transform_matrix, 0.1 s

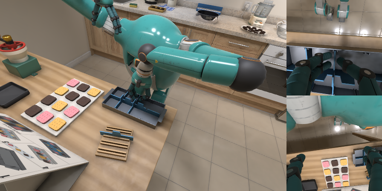R 226 -157 264, 0 0 -100, 0 100 0, 126, tips 0 -75 146, 12 74 147, -12 74 147. L 335 107 32, 0 -10 -99, -10 99 -10, 11, tips 0 14 145, 12 -13 147, -12 -13 147. Base. Camera 758 337 510, -65 -31 -69, -50 86 8
right matrix: -1.000 0.001 0.000 0.226 0.001 1.000 0.001 -0.157 0.000 0.001 -1.000 0.264; gripper: 0.126; thumb: 0.000 -0.075 0.146; index: 0.012 0.074 0.147; middle: -0.012 0.074 0.147
left matrix: -0.995 -0.099 0.003 0.335 -0.098 0.990 -0.104 0.107 0.008 -0.104 -0.995 0.032; gripper: 0.011; thumb: 0.000 0.014 0.145; index: 0.012 -0.013 0.147; middle: -0.012 -0.013 0.147
base: 0.000 0.000 0.000

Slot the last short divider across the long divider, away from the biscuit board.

left matrix: -0.995 -0.099 0.003 0.336 -0.099 0.990 -0.104 0.107 0.008 -0.104 -0.995 0.034; index: 0.012 -0.014 0.147; middle: -0.012 -0.014 0.147
